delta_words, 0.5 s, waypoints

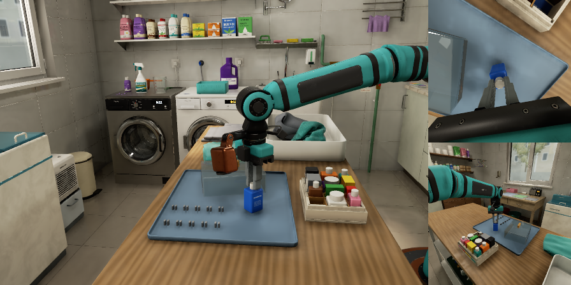R 98 385 869, 0 100 0, 54 0 -84, 19. Base. Camera 1293, -1 29 96, 100 3 0

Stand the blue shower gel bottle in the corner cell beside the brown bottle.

R right 2 up 62 near 1 tipaway 0 close 10 B500500500
